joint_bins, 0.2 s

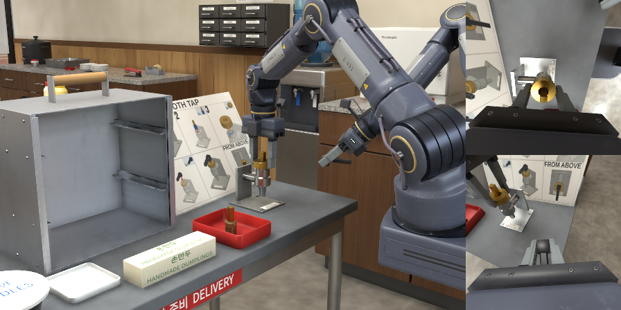R joints 34 41 40 131 28 -32 106, 481 -125 109, 67 31 -68, 42 -91 0, 23. L joints -27 57 -15 69 -7 62 109, 568 39 123, 0 0 -100, -100 5 1, 49. Torso joints 466. Base. Camera -308 1131 486, 65 -72 -24, -74 -67 0

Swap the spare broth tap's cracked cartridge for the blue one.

128 128 128 128 128 128 128 0 141 125 151 130 107 128 59 92 128 128 128 128
